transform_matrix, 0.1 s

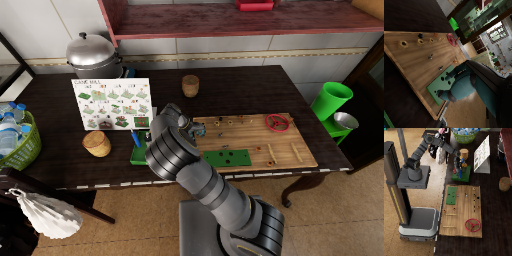R 466 96 891, -9 -3 -100, 19 -98 2, 18, tips 14 18 104, 13 61 105, 5 38 53. Base. Camera 15 155 1543, 61 -4 -79, -7 -100 0
matrix: 0.979 0.186 -0.088 0.466 0.183 -0.983 -0.032 0.096 -0.092 0.015 -0.996 0.891; gripper: 0.018; thumb: 0.014 0.018 0.104; index: 0.013 0.061 0.105; middle: 0.005 0.038 0.053
base: 0.000 0.000 0.000

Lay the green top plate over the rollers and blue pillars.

matrix: 0.994 -0.023 -0.106 0.461 -0.025 -1.000 -0.013 0.077 -0.105 0.015 -0.994 0.880; gripper: 0.021; thumb: 0.014 0.016 0.104; index: 0.013 0.062 0.104
